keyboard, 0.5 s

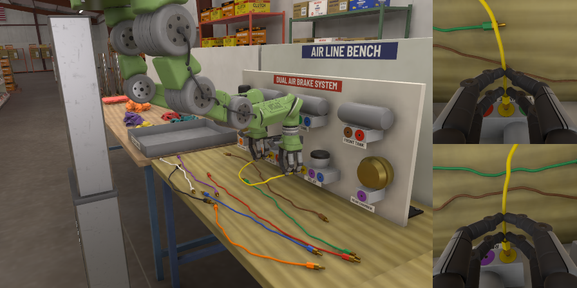R 261 468 1178, 1 100 0, -34 0 94, 0, tips 18 -8 145, 18 6 144, -18 7 145, -18 -8 145. L 168 467 1364, 8 100 3, -40 0 92, 0, tips 18 7 148, 18 -8 148, -18 -7 149, -18 10 149. Base. Camera 1360, -1 28 96, 100 4 0

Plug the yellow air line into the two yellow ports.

R> d18 r1 w8 L> d19 r1 w9 B -1 0 0.0
